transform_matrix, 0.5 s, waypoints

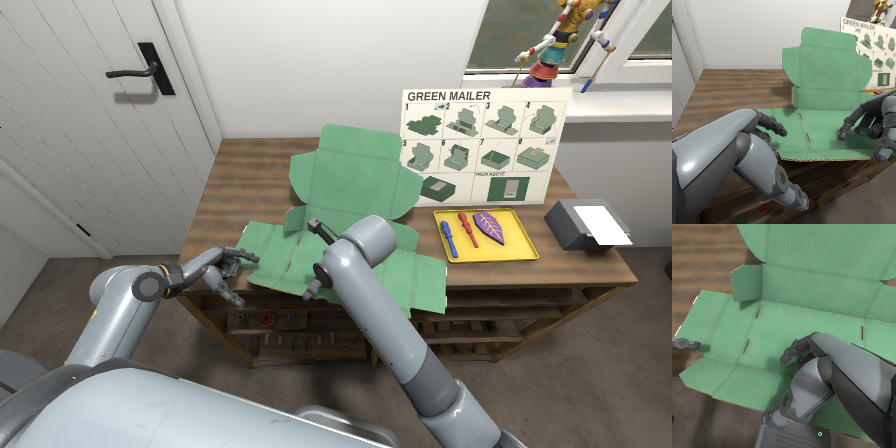R 389 134 819, -46 47 -75, 82 -9 -56, 49, tips 17 2 124, 28 91 124, 6 44 75, -13 40 67. L 356 289 826, 10 -66 -74, -98 -20 5, 59, tips 17 5 123, 28 -97 125, 6 -44 75, -13 -40 67. Base. Head 15 52. Camera 117 18 1402, 60 16 -79, 26 -97 0
right matrix: 0.333 0.821 -0.463 0.389 0.877 -0.089 0.473 0.134 0.347 -0.564 -0.749 0.819; gripper: 0.049; thumb: 0.017 0.002 0.124; index: 0.028 0.091 0.124; middle: 0.006 0.044 0.075; ring: -0.013 0.040 0.067
left matrix: 0.184 -0.978 0.101 0.356 -0.723 -0.204 -0.660 0.289 0.666 0.049 -0.744 0.826; gripper: 0.059; thumb: 0.017 0.005 0.123; index: 0.028 -0.097 0.125; middle: 0.006 -0.044 0.075; ring: -0.013 -0.040 0.067
base: 0.000 0.000 0.000
head: 0.263 0.908

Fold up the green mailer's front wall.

right matrix: 0.349 0.805 -0.480 0.393 0.881 -0.107 0.461 0.130 0.320 -0.584 -0.746 0.804; gripper: 0.068; thumb: 0.016 0.000 0.123; index: 0.032 0.125 0.114
left matrix: 0.304 -0.936 0.178 0.417 -0.731 -0.349 -0.586 0.265 0.611 0.048 -0.790 0.826; ring: -0.013 -0.040 0.066
